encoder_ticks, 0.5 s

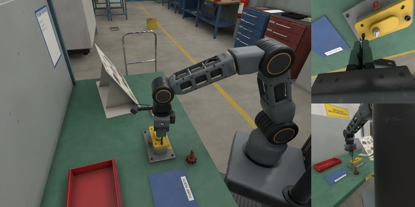R joints -31 17 96 0 66 6, 450 230 126, 1 0 -100, 42 -91 0, 4. Torso joints 381. Base. Camera 241 696 633, 36 -72 -59, -90 -44 -1
1701,2246,3137,2048,2805,2113,4,381,0,0,2048

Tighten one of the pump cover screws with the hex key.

1704,2244,3145,2048,2797,2850,0,381,0,0,2048
